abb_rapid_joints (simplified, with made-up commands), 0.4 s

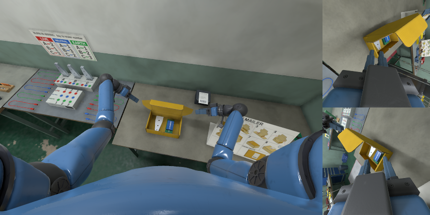R joints 32 6 97 54 -103 -38, 485 -259 239, 33 72 -61, 46 -68 -57, 40. L joints 9 33 63 40 -107 -46, 590 157 235, -13 -65 -75, -67 -50 55, 15. Torso joints 833. Base. Camera 97 -2 944, 52 -2 -86, -3 -100 0
T_ROB_R: MoveAbsJ [31.6,5.6,97.2,54.1,-103.4,-38.4], v10, fine, tool0;
T_ROB_R: g_MoveTo 39.9;
T_ROB_L: MoveAbsJ [9.0,32.6,62.5,40.3,-107.3,-46.4], v10, fine, tool0;
T_ROB_L: g_MoveTo 14.8;
Set_torso [833.2];
Set_base [0.0,0.0,0.0];

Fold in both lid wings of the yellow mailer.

T_ROB_R: MoveAbsJ [25.3,10.5,96.8,41.7,-108.3,-62.8], v150, fine, tool0;
T_ROB_L: MoveAbsJ [5.3,35.2,61.0,33.7,-105.8,-76.5], v80, fine, tool0;
T_ROB_L: g_MoveTo 40.0;
Set_base [0.0,0.1,0.0];
